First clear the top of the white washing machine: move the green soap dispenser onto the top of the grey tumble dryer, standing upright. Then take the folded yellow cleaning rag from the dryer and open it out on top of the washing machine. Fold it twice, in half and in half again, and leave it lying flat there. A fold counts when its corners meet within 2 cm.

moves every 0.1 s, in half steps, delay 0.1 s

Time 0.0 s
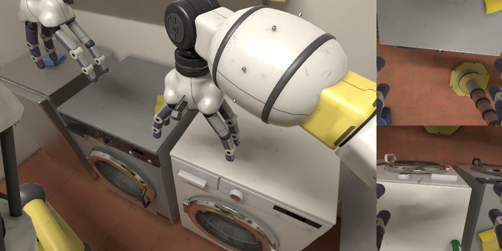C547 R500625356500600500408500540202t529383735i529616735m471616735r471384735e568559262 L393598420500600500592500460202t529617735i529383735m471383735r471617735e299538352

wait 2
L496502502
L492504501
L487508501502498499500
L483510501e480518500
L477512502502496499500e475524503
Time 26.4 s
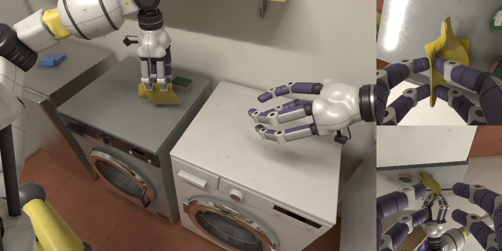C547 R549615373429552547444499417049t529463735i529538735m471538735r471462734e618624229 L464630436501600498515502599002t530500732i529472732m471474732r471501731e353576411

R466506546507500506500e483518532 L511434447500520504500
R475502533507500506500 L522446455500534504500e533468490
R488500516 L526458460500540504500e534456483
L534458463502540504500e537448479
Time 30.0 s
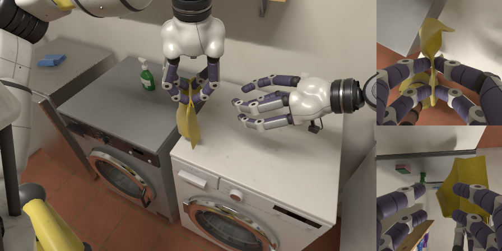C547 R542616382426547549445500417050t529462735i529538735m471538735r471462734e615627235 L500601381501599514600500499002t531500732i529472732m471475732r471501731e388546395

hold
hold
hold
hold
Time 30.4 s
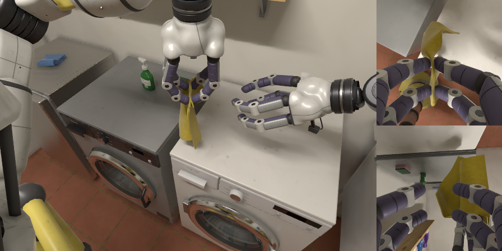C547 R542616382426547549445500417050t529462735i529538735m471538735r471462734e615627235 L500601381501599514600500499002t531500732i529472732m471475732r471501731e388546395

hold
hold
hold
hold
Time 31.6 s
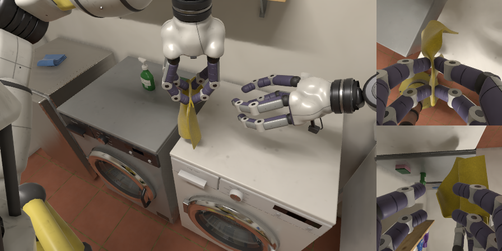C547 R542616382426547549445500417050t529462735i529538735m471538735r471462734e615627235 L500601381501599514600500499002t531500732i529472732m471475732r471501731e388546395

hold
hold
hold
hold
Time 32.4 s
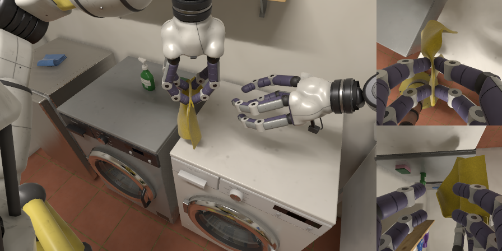C547 R542616382426547549445500417050t529462735i529538735m471538735r471462734e615627235 L500601381501599514600500499002t531500732i529472732m471475732r471501731e388546395

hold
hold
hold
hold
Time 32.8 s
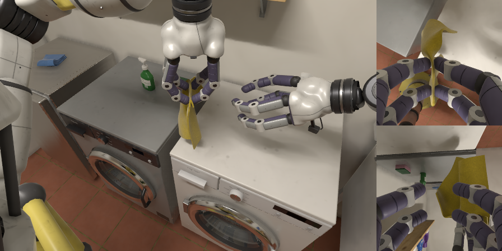C547 R542616382426547549445500417050t529462735i529538735m471538735r471462734e615627235 L500601381501599514600500499002t531500732i529472732m471475732r471501731e388546395

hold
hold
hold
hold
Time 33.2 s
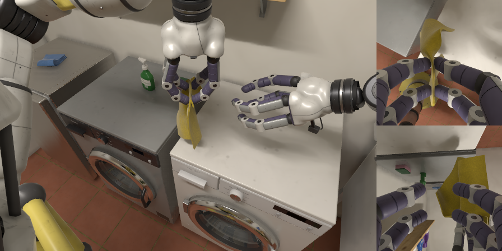C547 R542616382426547549445500417050t529462735i529538735m471538735r471462734e615627235 L500601381501599514600500499002t531500732i529472732m471475732r471501731e388546395

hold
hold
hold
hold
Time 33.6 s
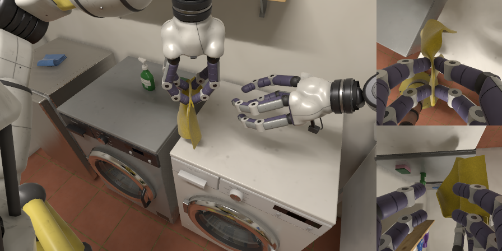C547 R542616382426547549445500417050t529462735i529538735m471538735r471462734e615627235 L500601381501599514600500499002t531500732i529472732m471475732r471501731e388546395

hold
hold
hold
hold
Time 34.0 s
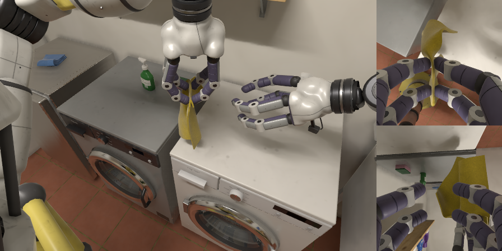C547 R542616382426547549445500417050t529462735i529538735m471538735r471462734e615627235 L500601381501599514600500499002t531500732i529472732m471475732r471501731e388546395

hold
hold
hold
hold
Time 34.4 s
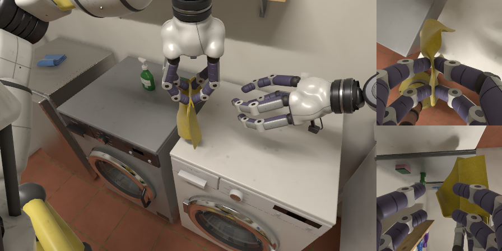C547 R542616382426547549445500417050t529462735i529538735m471538735r471462734e615627235 L500601381501599514600500499002t531500732i529472732m471475732r471501731e388546395

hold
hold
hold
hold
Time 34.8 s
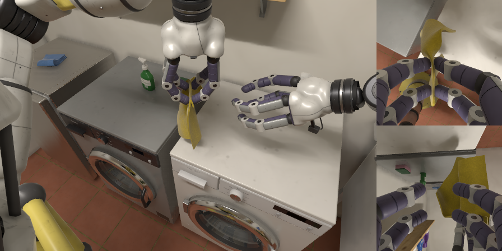C547 R542616382426547549445500417050t529462735i529538735m471538735r471462734e615627235 L500601381501599514600500499002t531500732i529472732m471475732r471501731e388546395

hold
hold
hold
R482504513t500502500i500498500m500498500r500502500
R464510527t500503499i500496499m500496499r500504499
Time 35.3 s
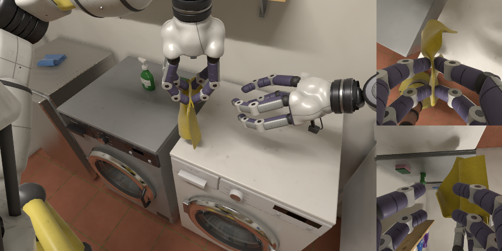C547 R541616383426547549445500417049t529463735i529538735m471538735r471462734e615627235 L500601381501599514600500499002t531500732i529472732m471475732r471501731e388546395

R446516540t500508498i500488497m500488497r500512497
R443516543t500502499i500496499m500496499r500504499e476502539
R437518546t500506499i500491498m500491498r500509498e474498540
R435518547t500497502i500505502m500505502r500495502e472500541
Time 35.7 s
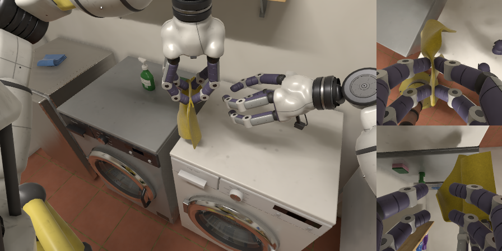C547 R531619390426547548445500416037t529468733i529530733m471530733r471470733e610627244 L500602381500599514600500499002t531500732i529472732m471475732r471501731e388547395

R437520546e473500538
R440522542t500496501
R444526541
R448526536
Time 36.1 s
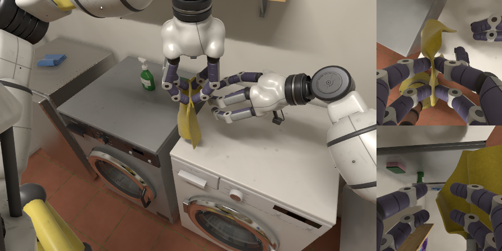C547 R518624399426547548446499416043t529465735i529534735m471534735r471466734e603628253 L500602381500599514600500499002t531500732i529472732m471475732r471501731e388547395

R461524526
R473518519
hold
R495504502
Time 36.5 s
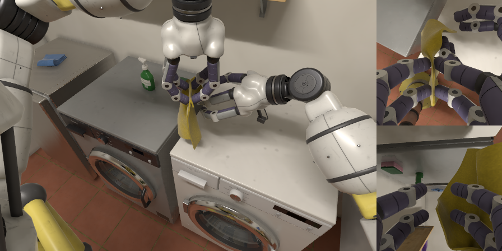C547 R511628404426547548445500416044t529465734i529534735m471534735r471466734e600630257 L500601381501599514600500499002t531500732i529472732m471475732r471501731e388547395

Re506492493
R500500500t500504500i500495500m500495500r500505500
hold
Rt500504500i500495500m500495500r500505500
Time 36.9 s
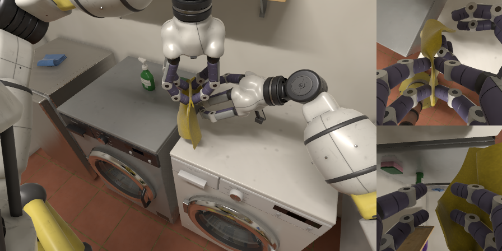C547 R511628404426547549445500417040t529467734i529533735m471533735r471468735e600629256 L500601381501599514600500499002t531500732i529472732m471475732r471501731e388547395

Rt500504500i500496500m500496500r500504500
Rt500502500i500497499m500497499r500503499
Rt500508497i500487496m500487496r500512496
Rt500502500i500495499m500495499r500504499
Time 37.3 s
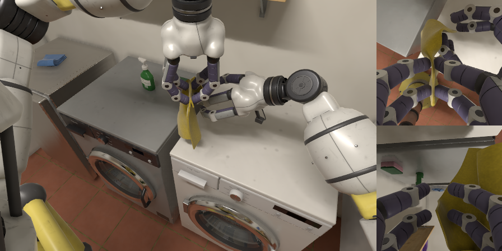C547 R511628404426547549445500417030t529471734i529527734m471527734r471473734e600629256 L500601381501599514600500499002t531500732i529472732m471475732r471501731e388547395

Rt500507498i500489497m500489497r500510497
Rt500498501i500502501m500502501r500498501
Rt500507498i500491497m500491497r500509497
Rt500501502i500501503m500501503r500499503
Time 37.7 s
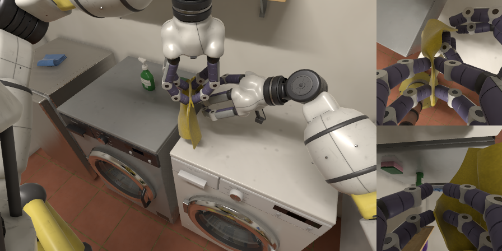C547 R511628404426547549445500417018t529476733i529519732m471519732r471480732e600629256 L500601381501599514600500499002t531500732i529472732m471475732r471501731e388547395

hold
Rt500500502r500498503
Rt500504498i500494498m500494498r500505498
Rt500512495i500483493m500483493r500516493
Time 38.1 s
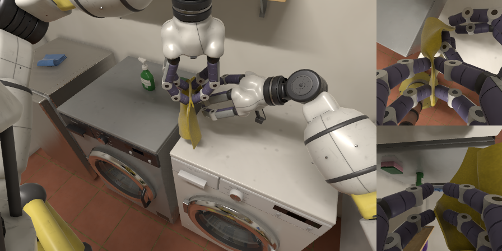C547 R511628404426547549445500417015t529479734i529519735m471519735r471480734e600629256 L500601381501599514600500499002t531500732i529472732m471475732r471501731e388547395

Rt500504500i500496500m500496500r500504500
Rt500500502i500501502m500505502r500495502
Rt500498503i500503504m500505502
Rt500502501i500498501r500495501
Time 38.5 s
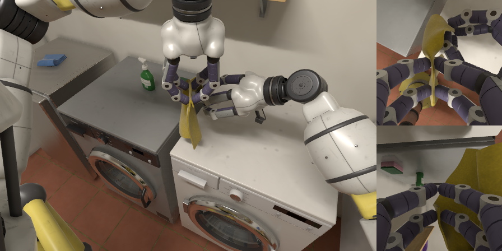C547 R511628404426547549445500417004t529483734i529513734m471517734r471482734e600629256 L500601381501599514600500499002t531500732i529472732m471475732r471501731e388547395

Rt500504501
Rt500505500i500495500
Rt500505500i500496500
Rt500506499i500495500
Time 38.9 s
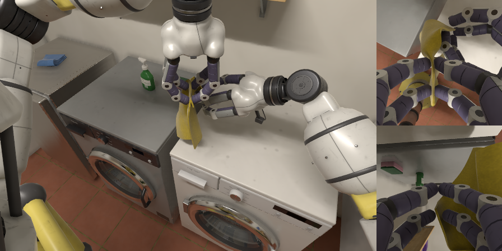C547 R511628404426547549445500417000t529487735i529510735m471518734r471480734e600629256 L500601381501599514600500499002t531500732i529472732m471475732r471501731e388547395

Rt500506499i500495499
Rt500507499
Rt500508496i500488495m500491497r500508497
Rt500516492i500476488m500479491r500521492
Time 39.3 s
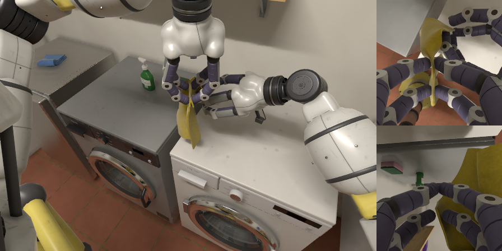C547 R511628404426547549445500417000t529490736i529511736m471518734r471480734e600629256 L500601381501599514600500499002t531500732i529472732m471475732r471501731e388547395

Rt500525487i500463481m500468485r500532486
Rt500526487i500462479m500470485r500530486
Ri500463480
hold
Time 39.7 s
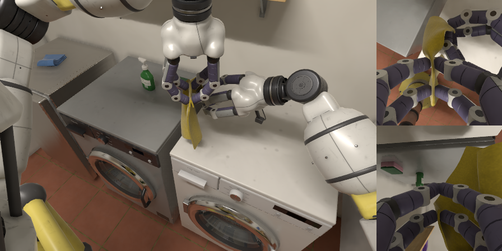C547 R511628404426547549445500417000t529491735i529509735m471512732r471486732e600629256 L500602381501599514600500499002t531500732i529472732m471475732r471501731e388547395

Rr500528486
hold
hold
hold
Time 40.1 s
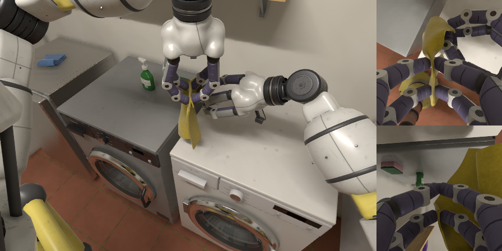C547 R511628404426547549445500417000t529491735i529509735m471512732r471486732e600629256 L500602381501599514600500499002t531500732i529472732m471475732r471501731e388547395

hold
hold
hold
hold
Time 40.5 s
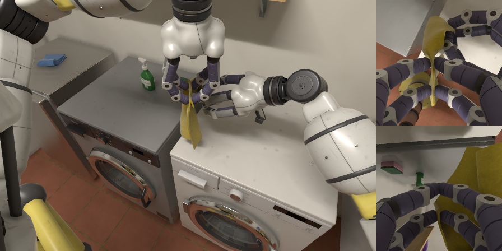C547 R511628404426547549445500417000t529491735i529509735m471512732r471486732e600629256 L500602381501599514600500499002t531500732i529472732m471475732r471501731e388547395

hold
hold
hold
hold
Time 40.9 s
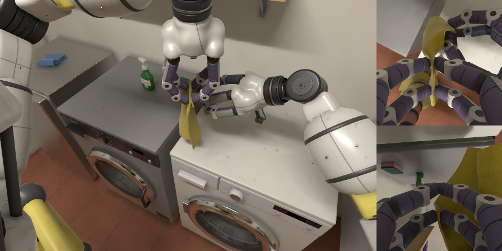C547 R511628404426547549445500417000t529491735i529509735m471512732r471486732e600629256 L500601381501599514600500499002t531500732i529472732m471475732r471501731e388547395

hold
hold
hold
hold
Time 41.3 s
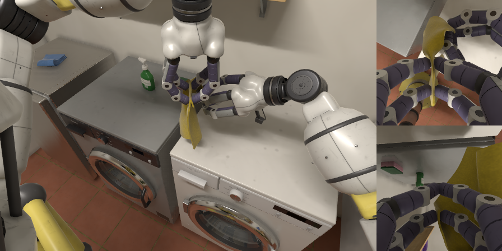C547 R511628404426547549445500417000t529491735i529509735m471512732r471486732e600629256 L500602381501599514600500499002t531500732i529472732m471475732r471501731e388547395

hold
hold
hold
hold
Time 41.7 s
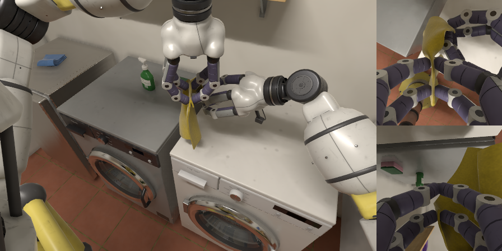C547 R511628404426547549445500417000t529491735i529509735m471512732r471486732e600629256 L500602381501599514600500499002t531500732i529472732m471475732r471501731e388547395

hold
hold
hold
R501500497 L500500500500502500500
R511496486499500498500 L499502498500512500500
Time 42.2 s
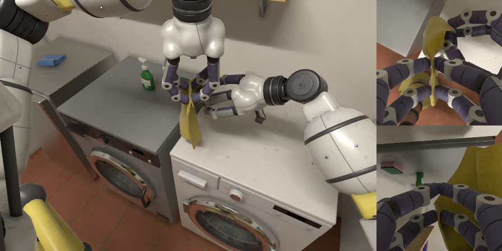C547 R511628404426547549445500417000t529491735i529509735m471512732r471486732e601629256 L500602381501599514600500499002t531500732i529472732m471475732r471501731e388547395

R520492471498500496500 L498504496498522501500
R529486458498500495500 L497506493498532501500
R533484450495500494500 L499508492496536502500
R537482446495500494500e528472461 L499510492497540503500e497516512
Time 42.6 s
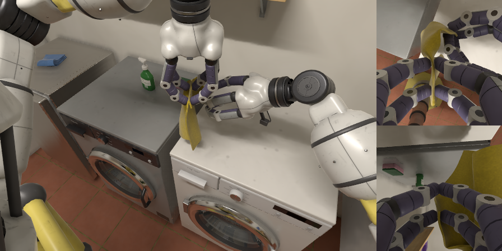C547 R515627398428549549444501417000t529491735i529509735m471512732r471486732e605627250 L499602380503599513598500482002t531500732i529473732m471475732r471501731e387550397

R537482446494498492500 L499510492497540503500e496514511
R537484446494498492500 L498506490496540502500
R535484447493498494500 L496506491496540502500
R535484447493498494500 L498510495496540502500
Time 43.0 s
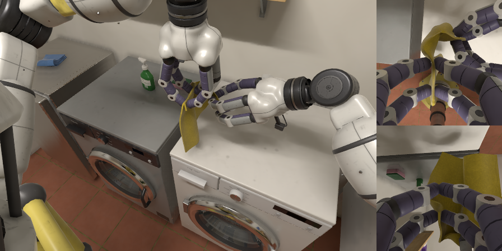C547 R524623386431555547443501418000t529491735i529509735m471512732r471486732e611622241 L499604378505599510588501452002t531500732i529473732m471475732r471501731e386553400

R535484447495496494500e521474464 L500508491496540502500
R535484447494498492500 L499508492496538502500e500516511
R535484447492498493500 L499508492496538502500
R533482450493498494500 L501506493498538501500
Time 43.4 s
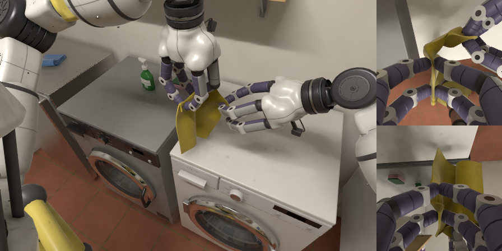C547 R530620376434559546444501417000t529491735i529509735m471512732r471486732e616617233 L499606376506600507573500432002t531500732i529473732m471475732r471501731e386557403

R531488451492498493500 L501510493497540503500
R527488457494496492500 L502510495497538503500
R522486462494496492500 L502508495497538503500
R518488466493496490500 L501508493499540503500
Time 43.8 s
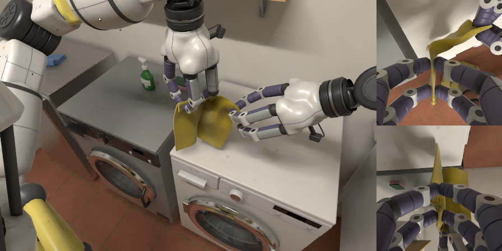C547 R537617365437565543444501417000t529491735i529509735m471512732r471486732e619614227 L499608375506600503548500412002t531500732i529473732m471475732r471501731e388562405

R514490472491496489500 L504508494499540503500e511510504
R514490476491494489500 L504508494499538503500
R511488475493494490500 L504506494499538503500e503494497
R513490475493496490500 L506508493501538502500e500484491
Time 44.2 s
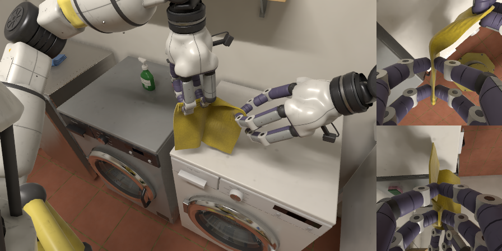C547 R540616360440570538447500415000t529491735i529509735m471512732r471486732e619609226 L500609373505600501525500403002t531500732i529473732m471475732r471501731e389563406

R513490475492496488500 L506506493502540504500e506490493
R512490477492496488500 L506508493501540502500e513506501
R511494480492496488500 L505508498499538503500
R508494479493496490500e496468500 L505510496499538503500e512506501
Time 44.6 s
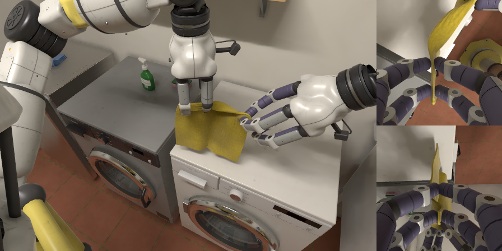C547 R543614355445576534449501414000t529491735i529509735m471512732r471486732e618603226 L501611372503600500496501400002t531500732i529473732m471475732r471501731e391563405

R508492479493496490500 L505508496501538502500e503486492
R507494481493496490500 L503508497501540502500e503486492
R507496481493496490500 L503508497501538502500e511500500
R509502481493498490500 L505518498499534503500e516514506
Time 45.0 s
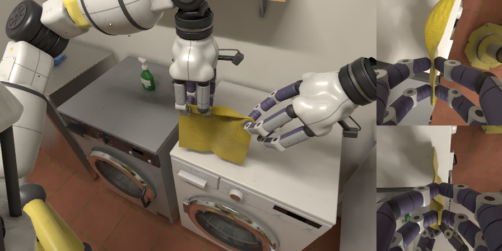C547 R544613351449581529451500413000t529491735i529509735m471512732r471486732e617598226 L502612371501600500468500405002t531500732i529473732m471475732r471501731e393562405

R513510481494498492500 L508528499499528503500e516518506
R515536495 L510548507501518502500e511526510
R521562517499498498500 L514566522e505532515
R527574541 L521576537500500500500e502538519
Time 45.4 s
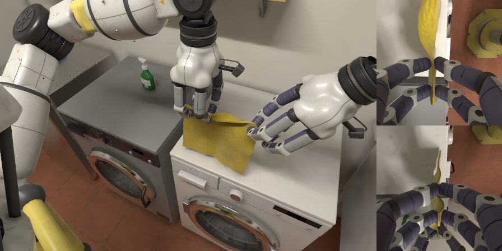C547 R547618348453585526452500412000t529491735i529509735m471511732r471486732e617599226 L503619372500600500452500412002t531500732i529473732m471475732r471501731e395567407

R531566554499500498500 L522568545497498499500e500540520
R533562560 L525562550498498496500e500542520
R532558562 L525558555498500496500e497536517
R535560563499502498500 L527560556497500493500
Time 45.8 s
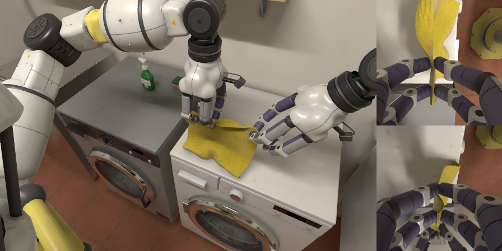C547 R553632359454585524453500412000t529491735i529509735m471511732r471486732e615605233 L508633381501600498452499412002t531500732i529473732m471475732r471501731e396575410

R536560565500502496500 L528560558497498488500
R535558568499502494500 L527564560496498486500
R534558566499502492500e471508548 L527562560496498486500
R536558565499502492500e468502547 L530560561495498485500
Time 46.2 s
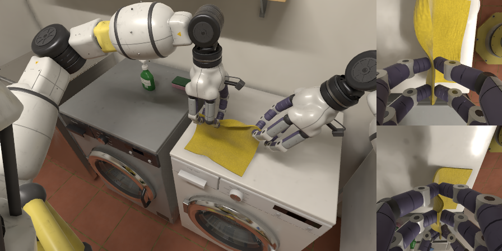C547 R560644372455586522453498412000t529491735i529509735m471511732r471486732e609609243 L514645392507600495452498412002t531500732i529473732m471475732r471501731e394585414

R534556566500502491500 L529558564495498485500
R534556566500502491500 L529558564495500485500e487564519
R535554568500504491500 L531554565496500486500e489554516
R532548562500504491500 L530550561496500486500
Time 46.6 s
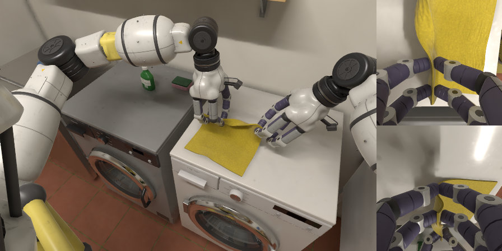C547 R567656385458588520454498411000t529491735i529509735m471511732r471486732e601611255 L521657404515598490451498413002t531500732i529473732m471475732r471501731e392596418

R531544559500502491500 L529542555497498488500
R524538548 L523534547498498490500
R516528535501502493500 L517524532500498491500
R510512517 L507510516
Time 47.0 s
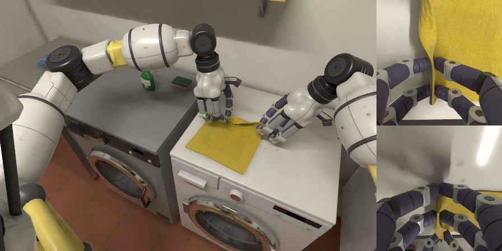C547 R573665396461590519453498412000t529491735i529509735m471511732r471486732e591612265 L527666415521597486451498413002t531500732i529473732m471475732r471501731e392602419

hold
hold
hold
hold
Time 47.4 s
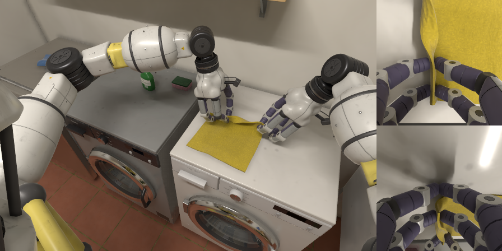C547 R574665397462591520453500412000t529491735i529509735m471511732r471486732e591612265 L527666415523597487452500412002t531500732i529473732m471475732r471501731e392602419

hold
hold
Rt500521489i500468483m500476488r500524489 Lt498486492i500525491m500526490r500477487
R500498500t500504495i500489492m500493496r500508496 Lt498504498i500514497m500514496r500498496
Rt500487499i500513498m500512501r500490501 L500498500t499523502i500501502m500500501r500521502
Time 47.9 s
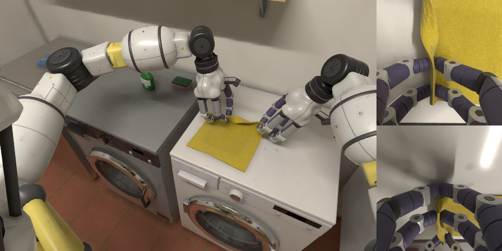C547 R574665397463591520452500412000t529490735i529509735m471511732r471486732e591612265 L527666416523597488452500412002t531500732i529473732m471475732r471501731e391602419

R502496504t500486499i500522500m500519502r500483502 L502496504t499529502i500495503m500494502r500529503
R511494519t500482502i500521502m500521503r500481503 L510494517t500527502i500491503m500491503r500529503
R519488537m500512502r500488502 L519490533t500512501m500493502r500516502
R521482543502500499500m500504501r500496501 L522484539t500502501i500498501m500498501r500505501
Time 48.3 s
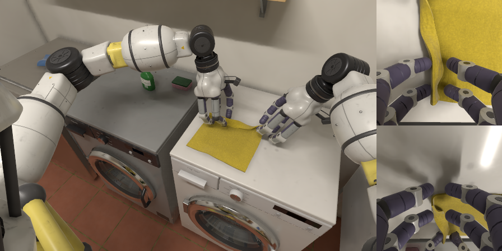C547 R576664400462590520453500412032t529472735i529530735m471532735r471469734e586610270 L529665419523597487452500412038t530533734i529469734m471469735r471532734e394602419

R517474538503502497500m500499500 L521476537502500499500t500498500r500499500
R517468534504502494500r500501500 L518472531505500498500
R518462529506502493500 L518468525507500497500
R514450511507502490500 L517462508509498500500i500500499
